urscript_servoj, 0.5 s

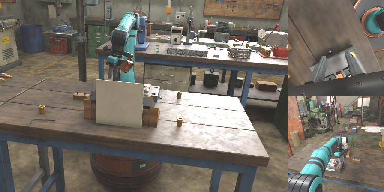R joints -16 -21 119 -10 85 -69, 423 66 94, -1 -18 -98, -100 6 0, 45. Base. Camera 1677 691 524, -88 -30 -36, -34 94 5
servoj([-0.2858, -0.3648, 2.0855, -0.1758, 1.4859, -1.2034])
rq_move(151)
set_base([0.000, 0.000, 0.0000])

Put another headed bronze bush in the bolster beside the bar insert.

servoj([-0.0849, -0.1459, 1.9043, -0.1244, 1.4055, -1.4012])
set_base([0.000, 0.000, -0.0001])
